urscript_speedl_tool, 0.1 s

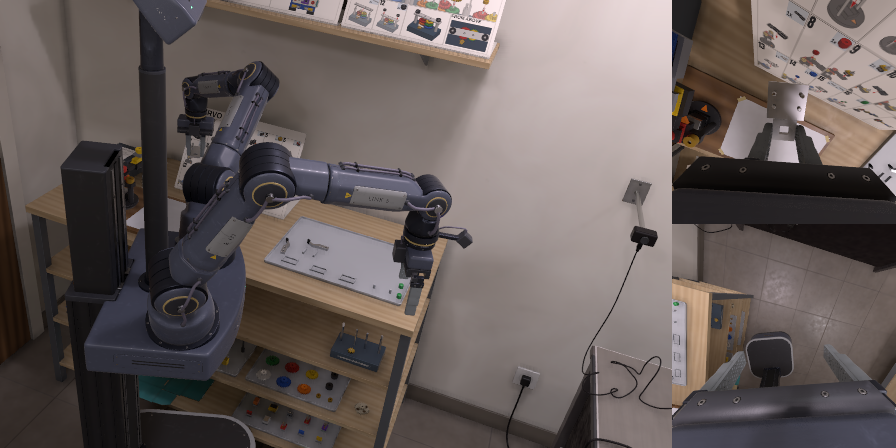R 248 776 1032, 0 100 0, 1 0 -100, 110. L -346 942 1886, 0 100 0, 100 0 4, 31. Base. Camera 1136, 7 52 85, 99 -13 0

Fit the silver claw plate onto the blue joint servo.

speedl(in_tool([0.000, 0.000, 0.000, 0.00, 0.00, 0.00]), a=5) # right
rq_move(0) # right
speedl(in_tool([0.111, -0.204, -0.065, -0.03, -0.01, 0.55]), a=5) # left
rq_move(208) # left
set_base([0.000, 0.000, 0.00])
